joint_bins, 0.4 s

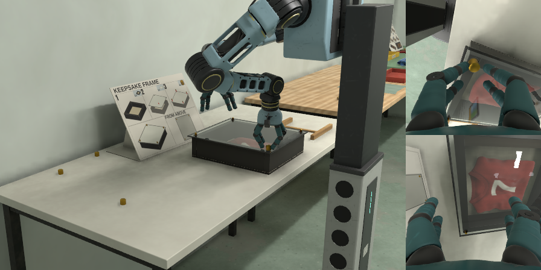R joints 65 20 -87 68 78 -82 -132, 489 -99 972, -16 0 -99, -99 0 16, 112, tips 18 -66 131, 19 66 131, -19 66 131, -19 -66 131. L joints 47 29 -111 122 28 -72 -52, 197 20 909, 6 -16 -98, 94 35 0, 21, tips 15 23 132, 19 -14 132, -19 -26 131, -19 26 131. Torso joints 893. Base. Camera -553 1505 1446, 55 -78 -30, -82 -57 0

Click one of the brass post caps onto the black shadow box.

128 128 128 129 128 128 128 255 128 128 128 128 128 128 128 128 128 128 128 128 134 133 132 136 136 124 124 65 128 127 128 128 117 130 128 128 128 128 128 128 128 128 128 128
